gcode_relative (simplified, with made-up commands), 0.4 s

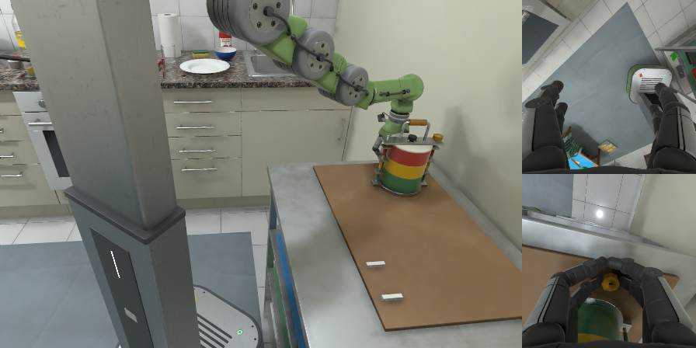R 625 -402 28, 0 0 -100, 80 -59 -1, 0, tips 19 -9 143, 18 5 141, -18 20 146, -18 -16 146. L 325 477 195, 0 0 -100, 0 -100 0, 126, tips 18 74 147, 18 -74 147, -18 -74 147, -18 74 147. Base. Camera -460 -579 629, 70 44 -56, 55 -83 3

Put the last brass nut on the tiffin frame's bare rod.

T1 G91 G1 X0.0 Y1.0 Z22.4
T1 M100 (thumb) 0.0 5.5 -1.6
T1 M100 (index) 0.0 -8.7 -2.8
T1 M100 (middle) 0.0 -7.4 -2.7
T1 M100 (ring) 0.0 7.8 -3.5
